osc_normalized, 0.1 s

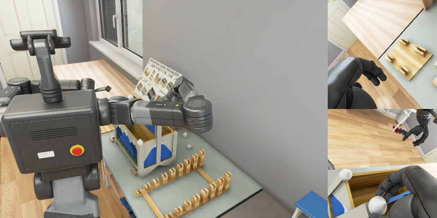R 139 -433 1114, 2 1 -100, 49 87 2, 26, tips 16 26 124, 24 67 125, 6 66 125, -10 43 56, -22 41 51. L 404 -120 1061, 3 1 -100, -100 0 -3, 60, tips 15 -9 124, 24 -84 125, 6 -84 125, -10 -40 66, -21 -39 59. Base. Camera -794 -158 1719, 83 -27 -49, -28 -96 4

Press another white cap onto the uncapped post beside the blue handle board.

[0.003, 0.001, -0.022, 0.000, 0.000, 0.000, 0.77, 0.000, 0.000, 0.000, 0.000, 0.000, 0.000, 0.000, 0.000, 0.000, 0.000, 0.000, 0.000, 0.000, 0.000, 0.000, 0.000, 0.000, 0.000, 0.000, 0.000, 0.000, -0.25, 0.000, 0.000, 0.000, 0.000, 0.000, 0.000, 0.000, 0.000, 0.000, 0.000, 0.000, 0.000, 0.000, 0.000, 0.000, 0.000, 0.000, 0.000]
